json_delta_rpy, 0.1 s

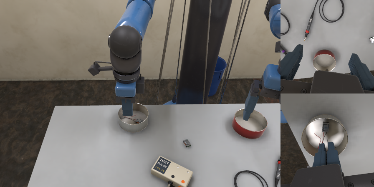R 458 -147 49, 0 0 -100, 96 27 0, 6. L 478 205 157, 0 0 -100, 0 -100 0, 94. Base. Camera 922 46 555, -71 -24 -66, -32 95 0

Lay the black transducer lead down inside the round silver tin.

{"right": {"position": {"x": -0.3, "y": -0.6, "z": 16.9}, "grip": 0.09}}
